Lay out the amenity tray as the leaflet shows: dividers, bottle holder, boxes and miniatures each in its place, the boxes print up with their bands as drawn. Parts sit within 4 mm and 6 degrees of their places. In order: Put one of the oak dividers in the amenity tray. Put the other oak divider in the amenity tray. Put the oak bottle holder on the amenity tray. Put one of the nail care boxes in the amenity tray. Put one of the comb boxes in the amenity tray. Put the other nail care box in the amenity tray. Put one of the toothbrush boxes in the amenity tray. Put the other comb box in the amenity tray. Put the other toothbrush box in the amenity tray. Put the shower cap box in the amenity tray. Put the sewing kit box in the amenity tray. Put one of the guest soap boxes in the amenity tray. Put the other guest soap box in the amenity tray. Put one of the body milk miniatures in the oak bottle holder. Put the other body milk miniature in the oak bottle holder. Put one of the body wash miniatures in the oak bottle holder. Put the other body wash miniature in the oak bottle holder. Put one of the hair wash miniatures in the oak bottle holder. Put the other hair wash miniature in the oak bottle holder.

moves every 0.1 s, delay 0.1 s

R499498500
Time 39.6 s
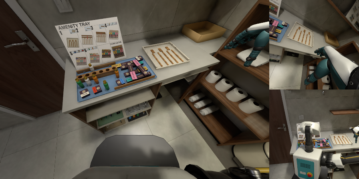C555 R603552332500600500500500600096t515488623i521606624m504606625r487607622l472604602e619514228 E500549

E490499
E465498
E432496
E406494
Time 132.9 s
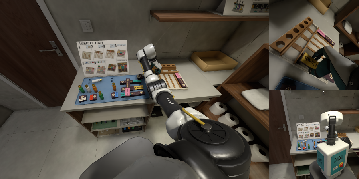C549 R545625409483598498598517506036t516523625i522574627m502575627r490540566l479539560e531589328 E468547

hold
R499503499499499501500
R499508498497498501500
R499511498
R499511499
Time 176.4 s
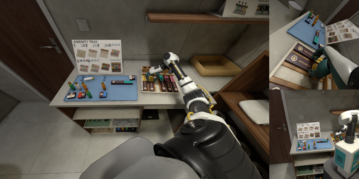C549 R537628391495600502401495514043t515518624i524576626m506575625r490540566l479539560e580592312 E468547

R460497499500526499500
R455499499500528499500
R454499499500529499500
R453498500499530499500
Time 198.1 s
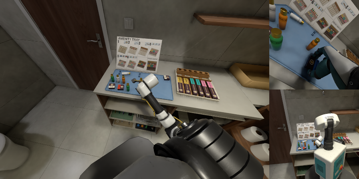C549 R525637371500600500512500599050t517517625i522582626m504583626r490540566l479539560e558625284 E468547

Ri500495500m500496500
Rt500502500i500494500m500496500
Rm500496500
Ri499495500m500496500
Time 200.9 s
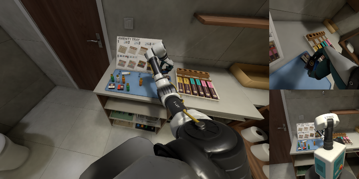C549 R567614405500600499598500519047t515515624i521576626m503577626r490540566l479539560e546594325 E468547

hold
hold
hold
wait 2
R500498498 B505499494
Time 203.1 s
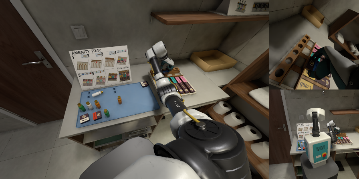C549 R567614405500600500598500518047t515515624i521576626m503577626r490540566l479539560e546594324 E468547

hold
hold
hold
hold
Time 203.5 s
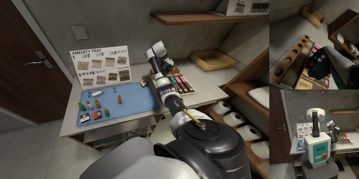C549 R567614406500600500598500518047t515515624i521576626m503577626r490540566l479539560e546594325 E468547

hold
hold
R496498499501500501500
R491498501503500503500
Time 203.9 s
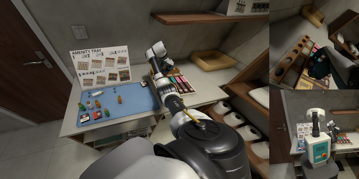C549 R566614406499600500598501518047t515515624i521576626m503577626r490540566l479539560e546594325 E468547

R482498504506500506500
R476498506508500509500
R473498506509499510500
R474498506509499510500
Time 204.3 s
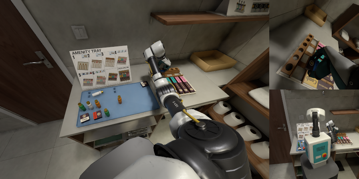C549 R558614409489599510598509519047t515515624i521576626m503577626r490540566l479539560e544595324 E468547

R481498504506500507500
R489500502504500504500
R495510500502500502500
R498520499
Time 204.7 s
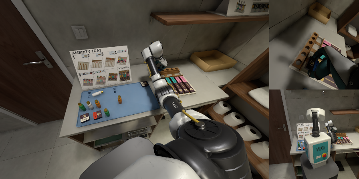C549 R552616411482597516597515520047t515515624i521576626m503577626r490540566l479539560e544597323 E468547

R499523498
R500519498
R500512498
R500505498
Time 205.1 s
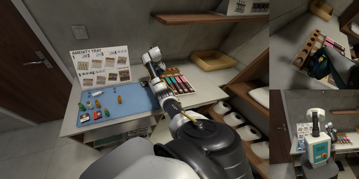C549 R552624411482597516597515520047t515515624i521576626m503577626r490540566l479539560e544600321 E468547

R500501499
R500499499
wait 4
R500497498
hold
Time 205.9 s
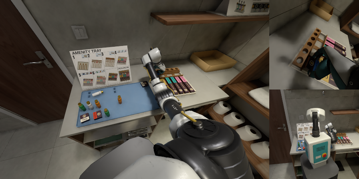C549 R552625411482597516597515520047t515515624i521576626m503577626r490540566l479539560e544600321 E468547

hold
R500498498
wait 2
R500501498
R500505497
R500508496
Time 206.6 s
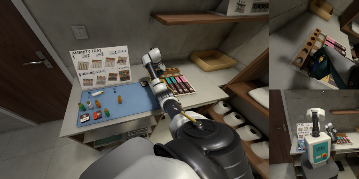C549 R552625410482597516597515520047t515515624i521576626m503577626r490540566l479539560e545601320 E468547

R500508497499500499500
R500509500493500498500
R499510503487500498500
R498510504487500498500
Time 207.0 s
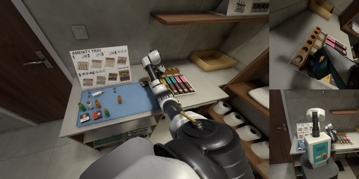C549 R552630410483598510597515519047t515515624i521576626m503577626r490540566l479539560e541598323 E468547

R498509502489500498500
R499506499494500498500
R499503498
R500501498
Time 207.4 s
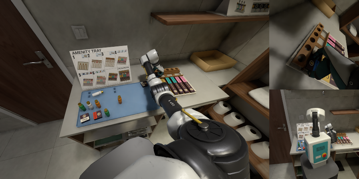C549 R552634411485599497597515517047t515515624i521576626m503577626r490540566l479539560e536593326 E468547

R500500498
hold
hold
Rt500502500i500498500m500499500
Rt500499500i500499500m500499500
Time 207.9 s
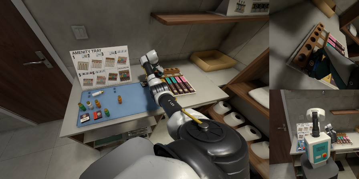C549 R552634411485599497597515517047t515514624i521576626m503577626r490540566l479539560e536593327 E468547

Rt500497500i500502500m500502500
Rt500495500i500504500m500505500
Rt500494500i500508499m500508499
Rt500494500i501506499m502506499
Rt500499500i502503500
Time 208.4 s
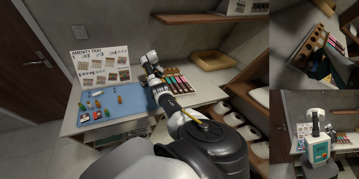C549 R552634411485599497597515517059t515509624i522583625m504583625r490540566l479539560e536593326 E468547

Rt500501500m502502500
R500491498m502501500
R500479498m501500500
R498473497500497500500m501499500
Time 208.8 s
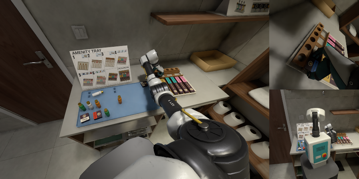C549 R552632411486599497597515517059t515510624i523583626m506585625r490540566l479539560e536592327 E468547

R495476495500491499500m500499500
R490486491500483499500m500499500
R485493487501474498500
R482497484501468498500
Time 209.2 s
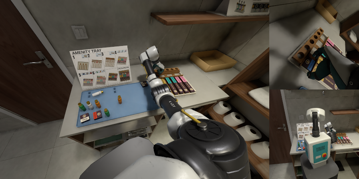C549 R549625408488599495592513537059t515510624i523583626m507584625r490540566l479539560e539598323 E468547

R480498482502464497500
R479497482502463498500
R479498482502462498500
R479498482502463498500
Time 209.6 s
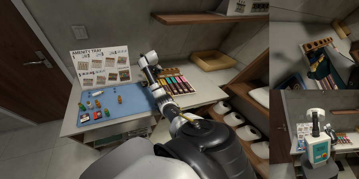C549 R541625401495600493562509578059t515510624i523583626m507584625r490540566l479539560e546608314 E468547

R479498482503462499500
R479498482503463500500
R480498482503463500500
R480498482503463500500
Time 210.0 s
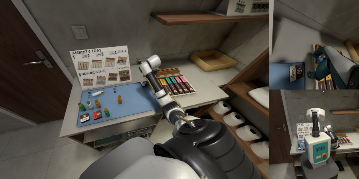C549 R533625395500600496516504599059t515510624i523583626m507584625r490540566l479539560e557613306 E468547

R480498482503463500500
R481499483502467501500
R485500486502473501500
R490506491501482501500
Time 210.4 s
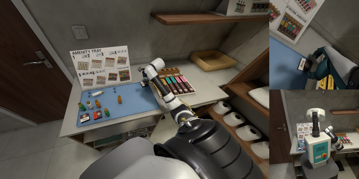C549 R525626389501600500470501595059t515510624i523583626m507584625r490540566l479539560e568611302 E468547

R495516495501490501500
R498519498
R499512499
R499504499
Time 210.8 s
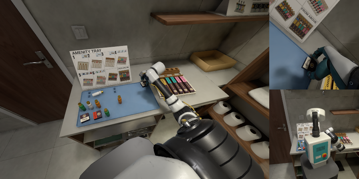C549 R524632388500600500462500592059t515510624i523583626m507584625r490540566l479539560e570612300 E468547

hold
hold
R500498500
hold
R500499499t500498500i500502500m500502500
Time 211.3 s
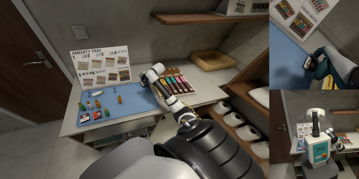C549 R524632388500600500462500593059t515510624i523583626m507584625r490540566l479539560e570612300 E468547

R499504499
R499508499
R499509500
R500507499
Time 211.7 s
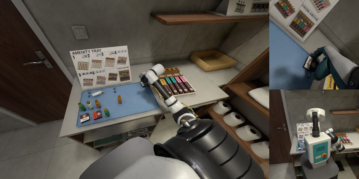C549 R524635388500600500462500593062t515508624i523585626m507586625r490540566l479539560e569614299 E468547

R500505499
R500503499
hold
hold
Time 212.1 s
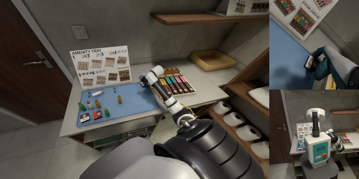C549 R524637388500600501462500593062t515508624i523585626m507586625r490540566l479539560e569614298 E468547

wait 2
Rt501510500i498495500m498496500
R499499499i499496500m498497500
Ri499496500
Ri499497500
Ri500497500m500499501
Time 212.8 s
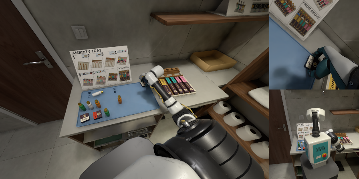C549 R524637388500600501462499593050t516517624i522581626m505583625r490540566l479539560e569614298 E468547

hold
Rt500503500i500498501
Rt501504500
R500499499499500500500t501506499i500498500
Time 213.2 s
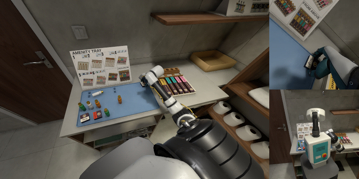C549 R524637388500600501462499593049t516518625i522580627m505583626r490540566l479539560e569614298 E468547

Rt501505500
hold
Rt500504500
hold
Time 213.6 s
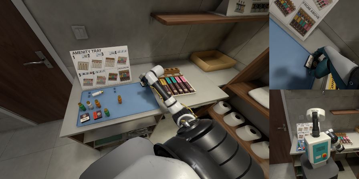C549 R524637388500600500462500592048t516519625i522581626m505583626r490540566l479539560e569614298 E468547

R500497499
R500491498
R500480499500498500500t499498500
R501466501500494500500
R506458503500488500500t499497499
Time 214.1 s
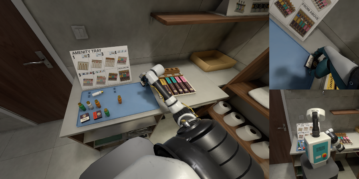C549 R524633388500600500460500592048t516518625i522581626m505582626r490540566l479539560e571611301 E468547

R510455505500479500500t499497499
R514461506500472500500
R517470507500467501500t500501500
R518482508500465501500t501503500i500499500
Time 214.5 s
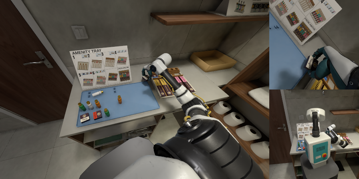C549 R529617390501600500435501576051t515514624i522579626m505582626r490540566l479539560e583594308 E468547

R519491509500464500500
R517496509500465500500t501502500
R515498508500467500500
R512498506500473501500
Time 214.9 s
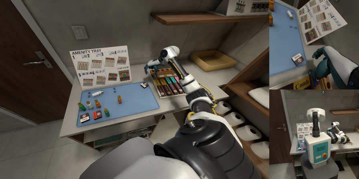C549 R536614394500600500407501536048t516517624i522578626m505582626r490540566l479539560e578589316 E468547

R508498503500481500500
R504498500501489500500
hold
hold
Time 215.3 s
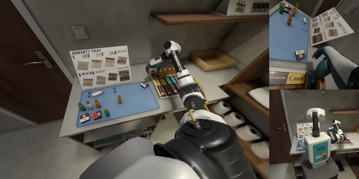C549 R539614396500600500401500513047t516518624i522578626m505582626r490540566l479539560e573587320 E468547

hold
R500498499
R500497499t499492500i502506499m502502499
R498489498500502500500
